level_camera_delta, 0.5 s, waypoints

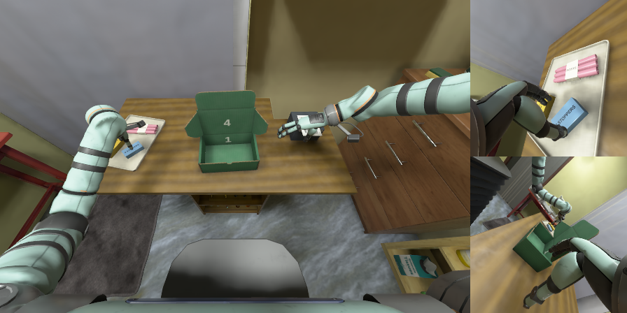R 201 423 345, -26 96 9, -97 -26 2, 81, tips 13 -10 103, 18 89 104, 3 89 105. L -429 494 379, -7 99 -7, 71 0 -71, 54, tips 13 -6 105, 18 -73 105, 3 -73 105. Base. Head 0 48. Camera 1318, 0 85 53, 100 0 0

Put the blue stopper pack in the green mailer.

Rt500500500i500501500m500501500 L501540500500500500490t500496500i500505500m500505500 B500500500
